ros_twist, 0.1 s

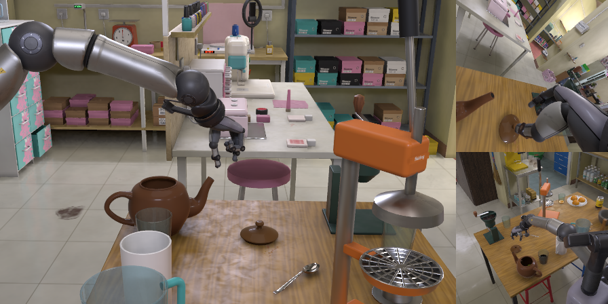R 631 -41 181, 3 2 -100, 83 56 4, 23, tips 12 15 105, 13 64 106, 5 36 62, -8 34 55. Camera 478 -1107 548, 14 94 -31, 99 -14 1

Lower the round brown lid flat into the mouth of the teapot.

twist: {linear: {x: 0.137, y: -0.044, z: -0.183}, angular: {x: -0.05, y: 0.01, z: -0.20}}
gripper: {position: 0.025}
thumb: {thumb_x: 0.000, thumb_y: 0.000, thumb_z: 0.000}
index: {index_x: 0.000, index_y: 0.000, index_z: 0.000}
middle: {middle_x: 0.000, middle_y: 0.000, middle_z: 0.000}
ring: {ring_x: 0.000, ring_y: 0.000, ring_z: 0.000}
